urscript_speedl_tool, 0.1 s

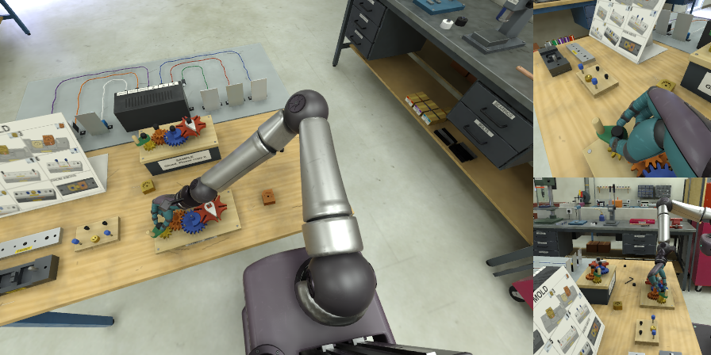R -351 745 291, -37 79 -49, -80 0 61, 9, tips 15 29 125, 15 61 126, 7 45 63, -10 43 56, -22 42 51. Base. Camera 837, 0 85 53, 100 0 0

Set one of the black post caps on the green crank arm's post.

speedl(in_tool([0.016, 0.000, -0.020, 0.00, 0.00, 0.00]), a=5)
rq_move(209)
set_thumb([-0.001, -0.028, -0.008])
set_index([-0.001, 0.055, -0.009])
set_middle([0.001, 0.005, 0.010])
set_ring([0.001, 0.002, 0.012])
set_little([-0.004, 0.000, 0.009])
set_base([0.000, 0.000, 0.00])
